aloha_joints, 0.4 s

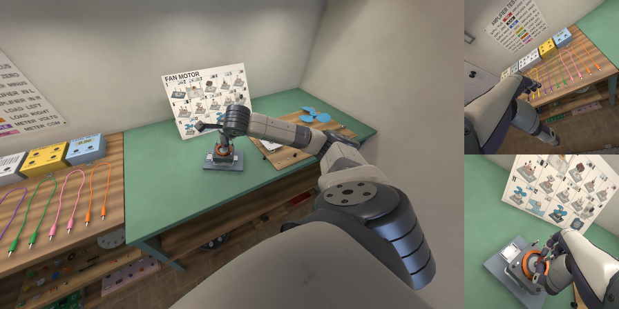R joints 42 59 -40 126 38 -95 74, 509 -291 88, 4 6 -100, 90 -43 1, 6, tips 17 32 107, 19 61 108, 6 45 64, -10 42 57, -22 41 52. L joints 89 97 -51 127 94 -89 31, 380 400 304, 0 0 -100, -100 0 0, 96, tips 15 12 123, 21 -106 124, 4 -106 125, -13 -107 122, -28 -104 102. Torso joints 619. Base. Camera 114 -47 530, 55 -40 -73, -59 -81 0
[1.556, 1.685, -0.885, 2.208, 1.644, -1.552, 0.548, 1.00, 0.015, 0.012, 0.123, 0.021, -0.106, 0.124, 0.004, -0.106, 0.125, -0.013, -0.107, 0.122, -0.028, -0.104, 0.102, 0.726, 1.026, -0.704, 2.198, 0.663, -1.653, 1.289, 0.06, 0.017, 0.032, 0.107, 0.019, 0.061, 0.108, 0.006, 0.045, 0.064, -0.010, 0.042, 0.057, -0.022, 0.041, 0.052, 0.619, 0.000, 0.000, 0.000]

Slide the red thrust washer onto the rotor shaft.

[1.556, 1.685, -0.885, 2.208, 1.644, -1.552, 0.548, 1.00, 0.015, 0.012, 0.123, 0.021, -0.106, 0.124, 0.004, -0.106, 0.125, -0.013, -0.107, 0.122, -0.028, -0.104, 0.102, 0.688, 1.027, -0.719, 2.189, 0.626, -1.614, 1.300, 0.00, 0.017, 0.034, 0.105, 0.019, 0.056, 0.106, 0.006, 0.045, 0.064, -0.011, 0.042, 0.057, -0.021, 0.041, 0.052, 0.619, 0.000, 0.000, 0.000]
